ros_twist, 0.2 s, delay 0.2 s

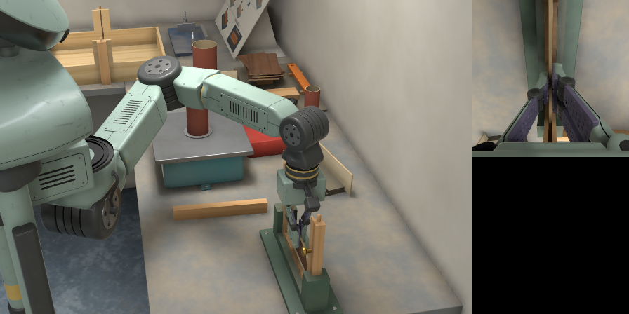R 619 -114 87, 0 0 -100, -94 34 0, 3. Base. Camera -6 -917 889, 44 73 -52, 86 -51 0

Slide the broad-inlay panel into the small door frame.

twist: {linear: {x: 0.000, y: 0.000, z: 0.000}, angular: {x: 0.00, y: 0.00, z: 0.00}}
gripper: {position: 0.014}
cmd_vel: {linear: {x: 0.000, y: 0.000}, angular: {z: 0.00}}
